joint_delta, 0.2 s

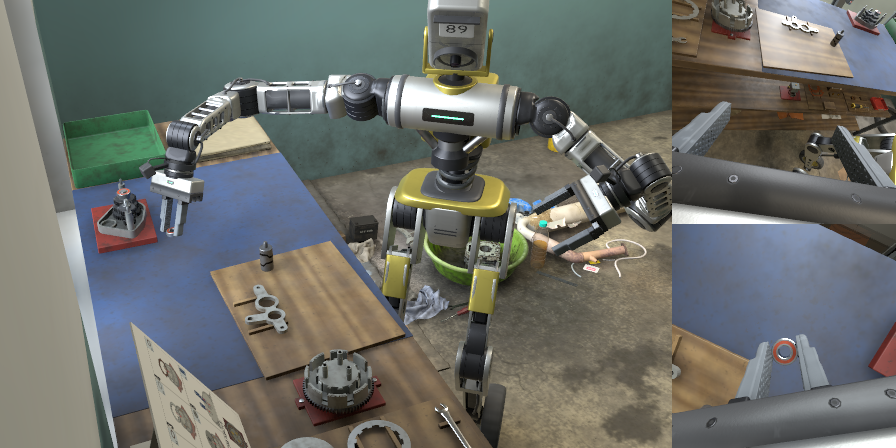R joints 59 83 -53 86 -99 75 15, 464 -542 971, 36 -8 -93, -21 -98 0, 27. L joints 23 54 10 112 -72 93 -26, 397 256 1070, 24 -79 -57, -91 -39 16, 110. Torso joints 398. Base. Camera 1705 242 1864, -81 -26 -53, -30 95 -2

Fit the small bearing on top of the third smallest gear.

R480557502461553477429473 B500500500
